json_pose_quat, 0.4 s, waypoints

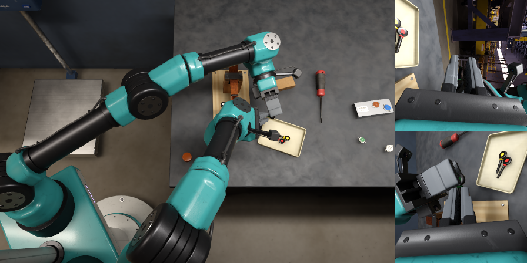R 750 -8 161, 83 3 -55, -35 -74 -57, 5. L 797 -17 162, -22 -93 -29, -38 -19 91, 14. Camera 399 -198 1041, 17 27 -95, 85 -53 0
{"right": {"position": [0.750, -0.008, 0.161], "rotation": [0.182, -0.826, 0.308, -0.436], "gripper": 0.005}, "left": {"position": [0.797, -0.017, 0.162], "rotation": [0.597, 0.770, -0.223, 0.029], "gripper": 0.014}}

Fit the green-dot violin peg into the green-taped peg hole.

{"right": {"position": [0.750, -0.009, 0.161], "gripper": 0.000}, "left": {"position": [0.796, -0.017, 0.161], "rotation": [0.597, 0.770, -0.222, 0.028], "gripper": 0.001}}
